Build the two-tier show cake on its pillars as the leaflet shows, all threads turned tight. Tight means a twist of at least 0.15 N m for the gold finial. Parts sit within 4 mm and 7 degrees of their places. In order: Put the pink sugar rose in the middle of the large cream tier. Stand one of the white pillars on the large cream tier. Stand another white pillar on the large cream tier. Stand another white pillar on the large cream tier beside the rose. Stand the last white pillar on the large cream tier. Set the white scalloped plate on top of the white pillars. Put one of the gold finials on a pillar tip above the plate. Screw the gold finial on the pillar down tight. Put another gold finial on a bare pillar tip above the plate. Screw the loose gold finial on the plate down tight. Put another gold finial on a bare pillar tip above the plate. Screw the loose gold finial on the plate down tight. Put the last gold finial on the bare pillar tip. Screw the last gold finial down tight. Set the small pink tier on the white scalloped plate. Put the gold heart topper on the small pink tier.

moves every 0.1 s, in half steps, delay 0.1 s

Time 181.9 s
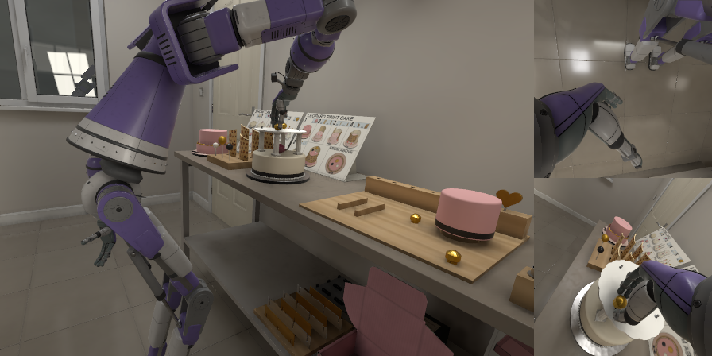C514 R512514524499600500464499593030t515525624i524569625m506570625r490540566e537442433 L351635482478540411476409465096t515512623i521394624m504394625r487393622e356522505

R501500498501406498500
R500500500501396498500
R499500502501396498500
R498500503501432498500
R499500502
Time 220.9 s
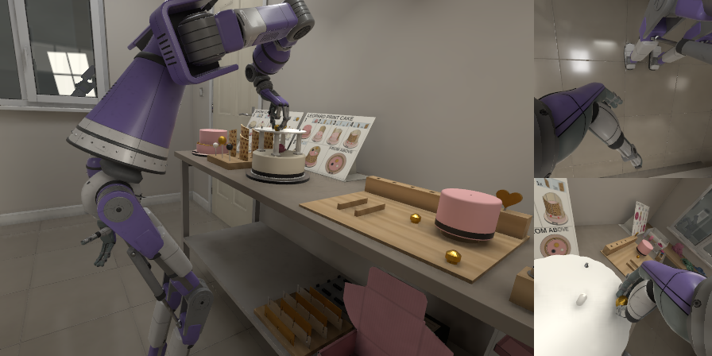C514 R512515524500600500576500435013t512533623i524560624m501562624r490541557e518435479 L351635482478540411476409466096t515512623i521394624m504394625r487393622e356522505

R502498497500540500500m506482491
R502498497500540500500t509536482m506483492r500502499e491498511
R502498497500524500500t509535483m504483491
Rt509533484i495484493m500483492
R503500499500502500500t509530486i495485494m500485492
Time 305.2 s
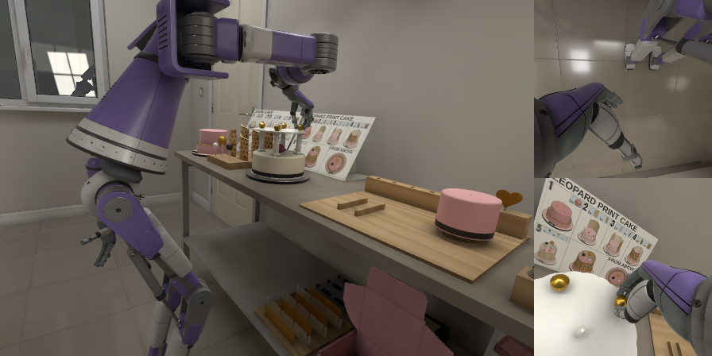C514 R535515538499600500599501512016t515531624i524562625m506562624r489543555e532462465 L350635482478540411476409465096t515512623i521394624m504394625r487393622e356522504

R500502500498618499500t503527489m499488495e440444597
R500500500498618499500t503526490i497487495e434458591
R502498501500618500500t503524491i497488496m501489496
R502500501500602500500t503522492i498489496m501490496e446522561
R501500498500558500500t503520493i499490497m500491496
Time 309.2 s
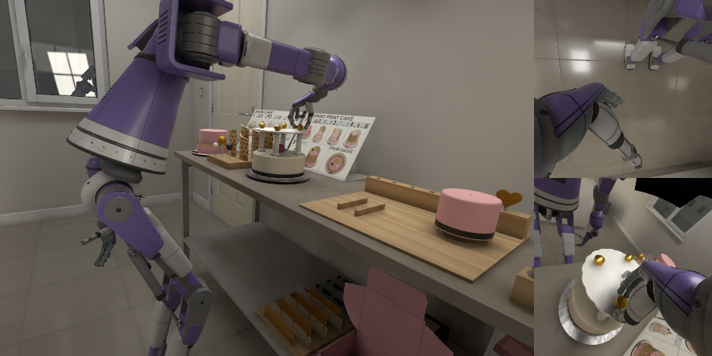C514 R535515538500600500406500535029t515525624i524569625m506569625r490541566e531469466 L351635482478540411476409465096t515512623i521394624m504394625r487393622e356522504

R501502503
hold
hold
hold
Rt500504500i500496500m500496500
hold
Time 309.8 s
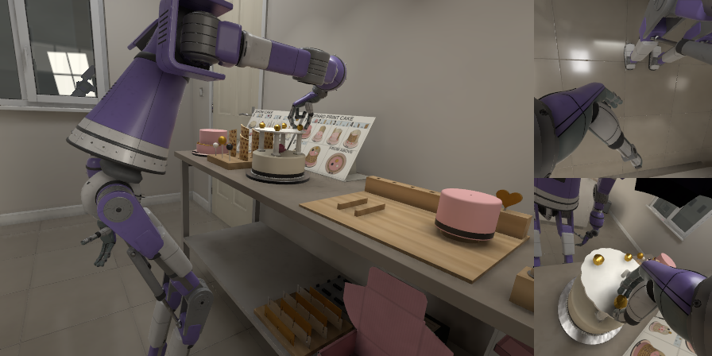C514 R535515538500600500406500535028t515525624i524568625m506569625r490541566e531469467 L351635482478540411476409465096t515512623i521394624m504394625r487393622e356522504

Rt500504500i500496500m500496500
Rt500503500i500496500m500496500
Rt500503500
Rt500507498i499498499m500497499
Rt502523492i498490497m499491496r500500498
Rt504536484i497483494m499484492r500500497
R500500500500526500500t505536482i497482493m499483491
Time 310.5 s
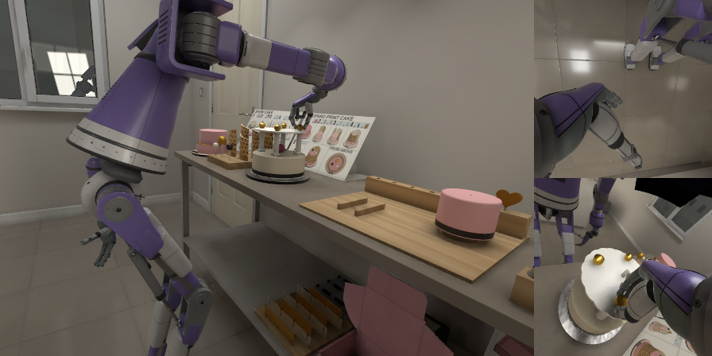C514 R535515538500600500406500535017t515531623i523563625m506563625r490541565e531469467 L351635482478540411476409465096t515512623i521394624m504394625r487393622e356522504

R500500500498572499500t505536482i497480492m499482491r500500497e532504414
R501500498500602500500t504534484m499483492r500500497
R501500498500606500500t504531486i498481493m500484493
R500500500502602501500t503527489i498485495m501487495r500500497e519474420
R500500500503594499500t503523491i498487496m501489496
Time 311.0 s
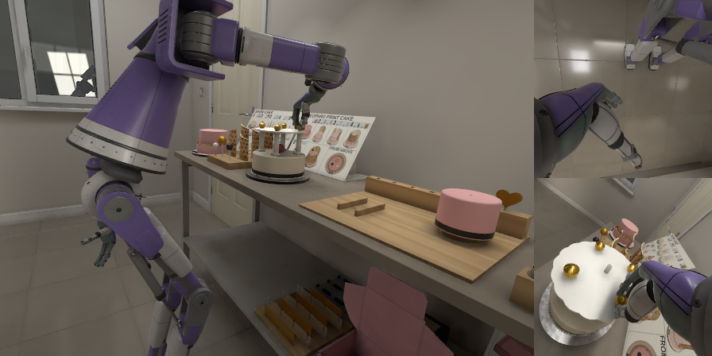C514 R535515538500600499462501592015t514532623i524563625m506562624r490541560e538467444 L351635482478540411476409465096t515512623i521394624m504394625r487393622e356522504

R498500499502588501500t503520493i498489496m500491496r500501497
R500500500500586500500t502515495i498491497m500492497e502480485
R499500502500586500500t502513496i498492498m500493498r500501498
R499500502500588500500r500501499
R502502501500598500500t503516495i499491497m500492497r500501499
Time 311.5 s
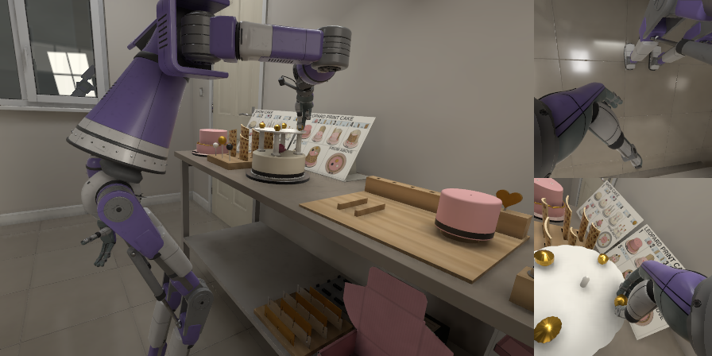C514 R535515538500600500532500595017t514531624i524563625m506563625r490542557e539462440 L351635482478540411476409465096t515512623i521394624m504394625r487393622e356522504

R502502501500610500500t503517495i499490497r500501499e488494568
R502502501500616500500t503518494m500491496
R502500501500620500500t503519494
R502500501498620499500e462506603
R499502502497620501500m499492497e452484604
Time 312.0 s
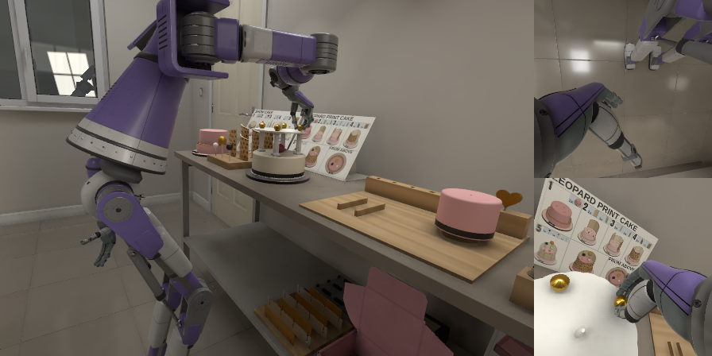C514 R535515538500600501597500522016t514531624i524562625m507562625r490543556e535462457 L350635482478540411476409465096t515512623i521394624m504394625r487393622e356522504

R499502502497618501500e443452599
R500502500497622501500e433448600
R502500501498620499500e434480584
R502500501500620500500
R500500500500582500500t504518494i498492497
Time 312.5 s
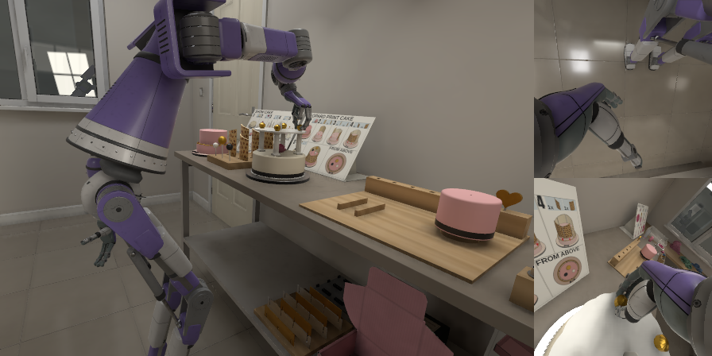C514 R535515538500600500565500424016t514531624i524562625m506562625r490543556e520455482 L351635482478540411476409465096t515512623i521394624m504394625r487393622e356522504

R498500499500536500500
R500500500500508500500m500493497
Rt504519494i498491497m500492497
Rt504520493i498490497m500491496
hold
hold
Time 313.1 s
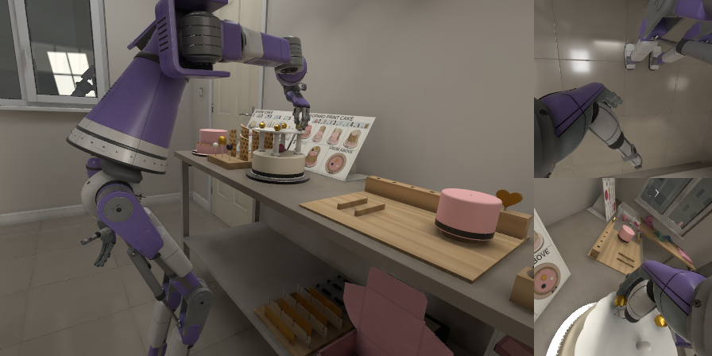C514 R535515538500600500542500409016t514531624i524562625m506562625r490543556e515459489 L351635482478540411476409465096t515512623i521394624m504394625r487393622e356522504

R501500498
hold
R501500498e500492500
hold
R501500498
hold
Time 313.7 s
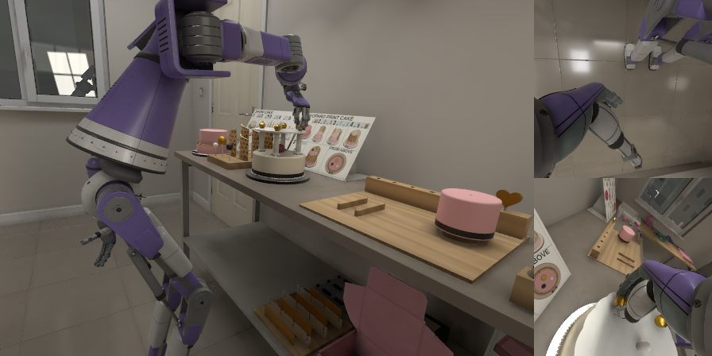C514 R535515538500600500542500409016t515531624i524562625m506562625r490543556e515458489 L351635482478540411476409465096t515512623i521394624m504394625r487393622e356522504

R501500498500498500500t503513496i499494498m500495498
R501500498500492500500t501503500i500499500m500499500
R501500498500476500500t500499500i500501500m500501500
R501500498500436500500t500499500i500502500m500502500e537496464
R500502500500402500500t500499500i500502500m500502500
R500500500500388500500t499499500i500503500m500503500e553470427
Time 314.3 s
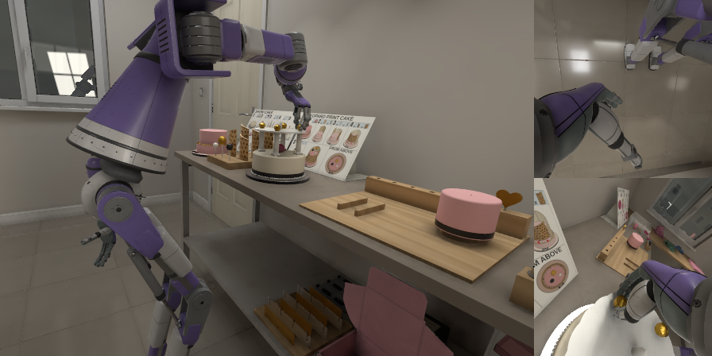C514 R535515538500600500562500422021t515528624i524564625m506563625r490543556e519457484 L351635482478540411476409466096t515512623i521394624m504394625r487393622e356522504

R500500500500382500500t499497499i500504500m500504500
R498500499500384500500i500503500e547472416
R498500499499384502500
R499500497501386503500t500499500i500501500m500501500r500498504e540486402
R501500498502384501500m500501500r500499505
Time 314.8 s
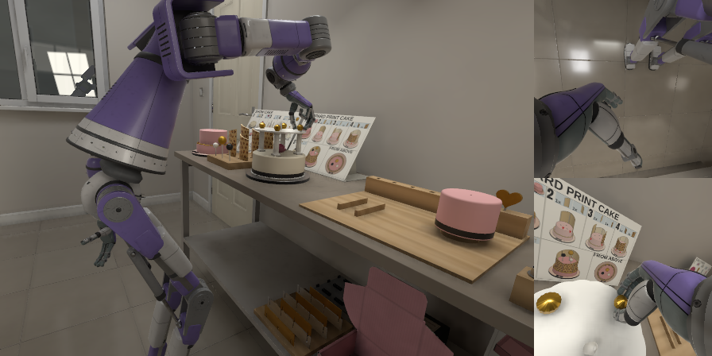C514 R535515538500600499599500515028t515525624i524568625m506568625r490543556e532450464 L351635482478540411476409466096t515512623i521394624m504394625r487393622e356522504

R500500500502384501500r500500506
R500502500501388503500i500501500r500499506e519508424
R502500501502404501500
R502498501502418501500r500499503
R502498501502422501500
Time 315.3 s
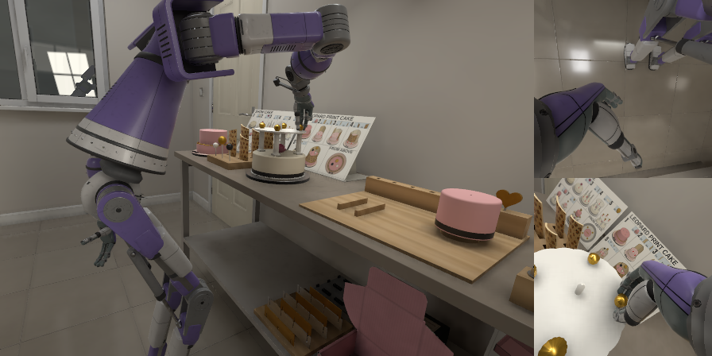C514 R535515538501600500532500595030t515524624i524569625m506569625r490541564e538451441 L351635482478540411476409465096t515512623i521394624m504394625r487393622e356522504

R503500502502424501500r500500501
R502500501500426500500e503558507
R500500500500422500500e500582523
R500502500500408500500e491580549
R500504500500394500500
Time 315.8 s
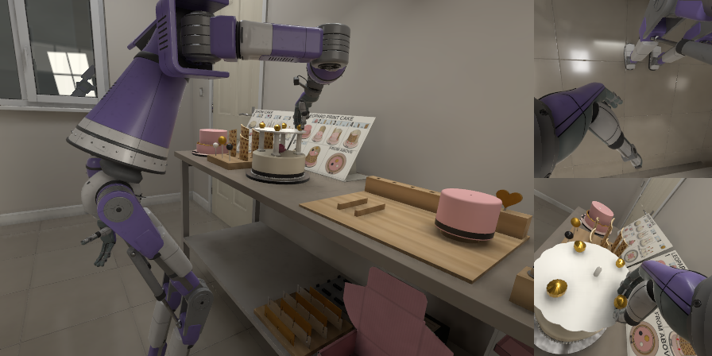C514 R535515538500600500470500595030t515524624i524569625m506569625r490540566e539463442 L351635482478540411476409465096t515512623i521394624m504394625r487393622e356522505

R502500501500388500500
R499500502500392500500
R497500501500430500500
R497498501499474497500
hold
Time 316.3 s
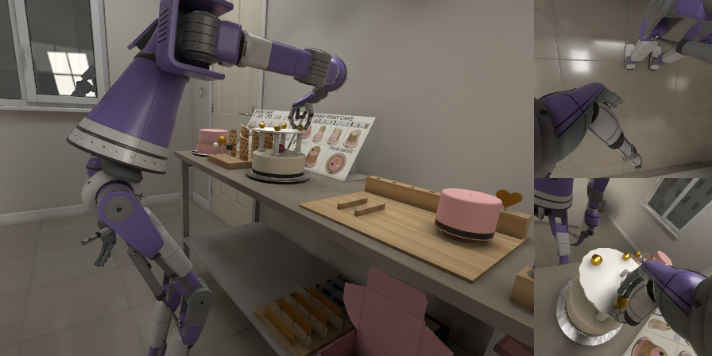C514 R535515538499600501407498537030t515524624i524569625m506569625r490540566e531470465 L351635482478540411476409466096t515512623i521394624m504394625r487393622e356522504

hold
Rt500501500i500498500m500498500
Rt500504500i500496500m500496500
R500500500500500500500i500496500
Ri500496500m500496500
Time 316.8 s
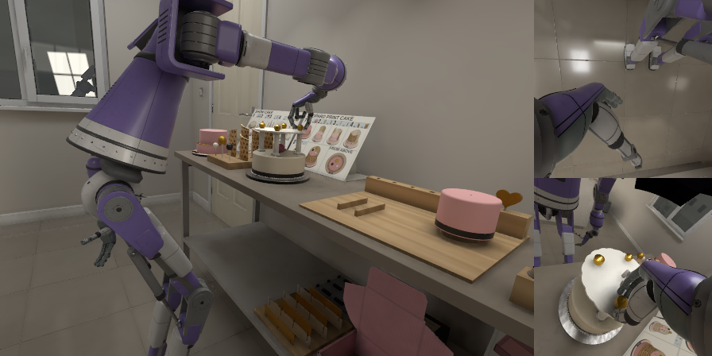C514 R535515538500600500406500535027t515525624i524567625m506567625r490540566e531469466 L351635482478540411476409466096t515512623i521394624m504394625r487393622e356522504

Rt500503500i500496500m500497500
Rm500500501
Rt500499500i499500500
Rt502514496i498494498m499492497r500500499
Rt503530489i497486495m499484493r500500497
Rt504533486i498483494m499483492
R502500501500508500500t504532486i498483494m499482492r500500497
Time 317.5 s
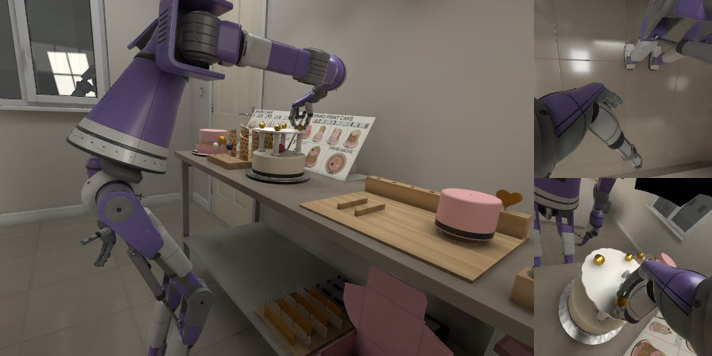C514 R535515538500600500406500535016t515531623i523562625m506563625r490541564e531469466 L351635482478540411476409465096t515512623i521394624m504394625r487393622e356522504

R502502501500548500500t503530487i498484494r500500497e525502445
R503502499498592499500t502527489i497486495m500484493
R502500497500608500500t502524491i497487496m501487494r500500497
R501502498502606501500t501522492i497489496m501488495e524482409
R500502500502598501500t501517494i498490497m501490496r500501497
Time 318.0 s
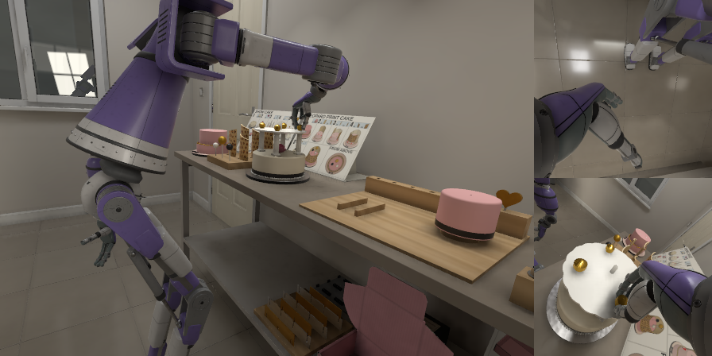C514 R535515538500600499446501584015t515532623i524562625m505563625r490541559e538468446 L351635482478540411476409465096t515512623i521394624m504394625r487393622e356522504

R501502498500590500500t500514496i498492498m501492497
R501502498500588500500t500511497i499494498m501493497r500501498
R501502498500586500500t501510497m500493497r500501499e501484491
R503502499500586500500t502509498r500501499
R502502501500594500500t502512497i498493498m500491497r500501499
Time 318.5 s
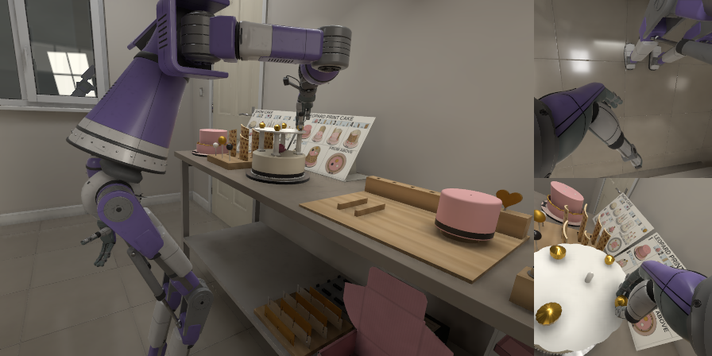C514 R535515538499600500524500597017t513531624i524562625m506563625r490542556e539462440 L351635482478540411476409465096t515512623i521394624m504394625r487393622e356522505

R500502500498604499500t503518495i498490497m500489496
R500502500498614499500t503520494e485496578
R502502501499618497500t503518494
R502502501499620497500t502516495i498492497m499491496e467502602
R500502500498618499500t502515496i498493498e459500600
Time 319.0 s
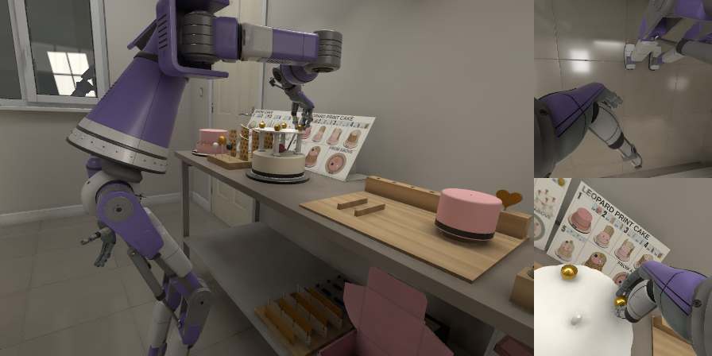C514 R535515538500600500594500533016t514530624i525561625m506562625r490543556e534462460 L351635482478540411476409465096t515512623i521394624m504394625r487393622e356522504

R498504499497620501500t502514496m500492497e449472600
R498504499497616501500t503514496m500493497e441448595
R501502498498618499500e434458591
R502500501500620500500t502513496i498494498
R500500500500602500500
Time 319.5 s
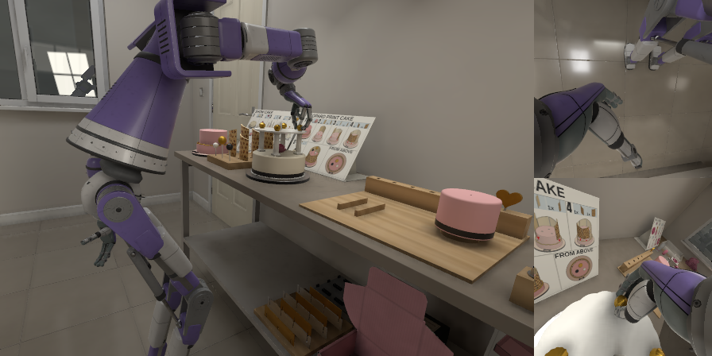C514 R535515538500600500572500431017t514530624i524561625m506562625r490543556e519456484 L350635482478540411476409466096t515512623i521394624m504394625r487393622e356522505

R498502499500558500500
R498502499500520500500t503515496i499493498m500492497e487502513
R500500500500502500500t503518494i499492497m500491496
Ri499491497
hold
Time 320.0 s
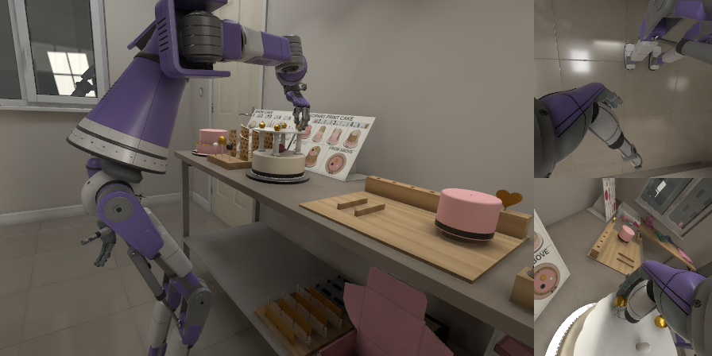C514 R535515538500600500542500409016t514530624i524561625m506562625r490543556e515458489 L351635482478540411476409465096t515512623i521394624m504394625r487393622e356522505

R500500500500498500500t502512497i499495499m500494498
R500500500500492500500t500503500i499499500m500499500
R500502500500474500500t500499500i500501500m500501500
R501502498500436500500t500499500i500501500m500501500e538494462
R501502498500402500500t500498500i500502500m500502500
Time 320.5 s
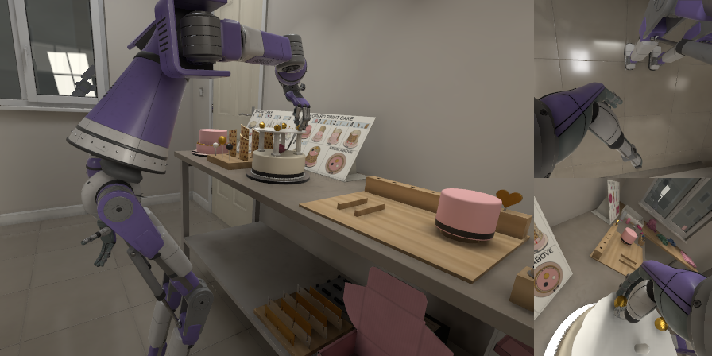C514 R535515538500600500549500413019t514529624i524562625m506563625r490543556e516457487 L351635482478540411476409465096t515512623i521394624m504394625r487393622e356522505

R501500498502386501500t499498500i500502500m500503500
R500498500502382501500t499496500i500504500m500504500e551466421
R498500499500384500500
R498500499500384500500m500502500r500500501e544476407
R500500500502384501500t501500500i500502500m500502500r500498505
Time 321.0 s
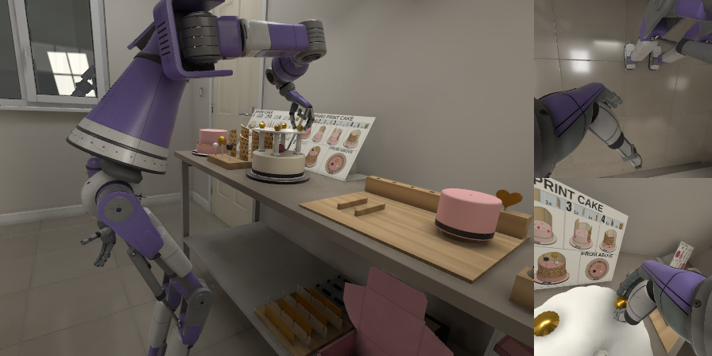C514 R535515538500600500600500494028t514524624i524567625m506567625r490543556e530451468 L351635482478540411476409466096t515512623i521394624m504394625r487393622e356522504

R500500500501386503500r500499505e533498405
R501502498499384502500i499502500r500499505
R501500498502388501500r500499505e519506420
R502500501503402502500r500499505
R502498501502414501500
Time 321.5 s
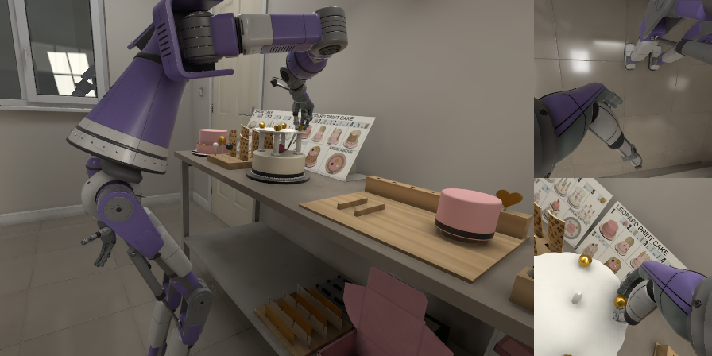C514 R535515538500600499554501584030t515524624i524569625m506569625r490541562e537450445 L351635482478540411476409465096t515512623i521394624m504394625r487393622e356522505

R503498502502424501500
R502500501502424501500
R502502501500426500500e503558507
R502500501500422500500e500582523
R500502500500410500500e492580547
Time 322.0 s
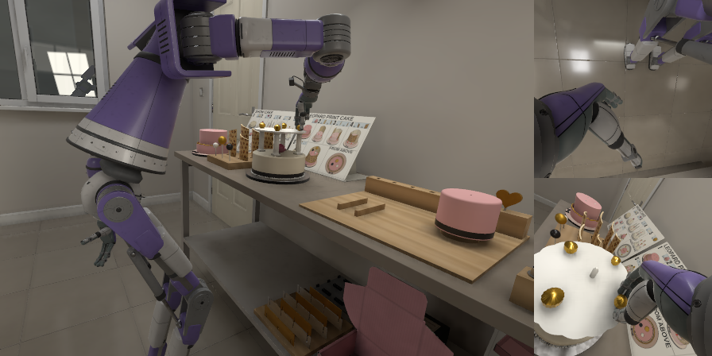C514 R535515538500600500484500599030t515524624i523569625m506569625r490541566e539458441 L351635482478540411476409465096t515512623i521394624m504394625r487393622e356522505

R500504500500396500500
R500500500500390500500
R499500502500392500500
R499498502500424500500
hold
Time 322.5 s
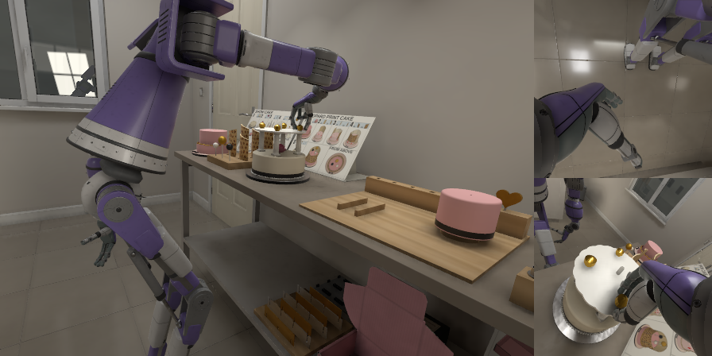C514 R535515538499600501409499541030t515524624i523569625m506569625r490541566e531470465 L351635482478540411476409466096t515512623i521394624m504394625r487393622e356522504

R501500498499494497500
hold
Rt500502500i500498500m500498500
Rt500505500i500495500m500495500
Ri500495500m500495500
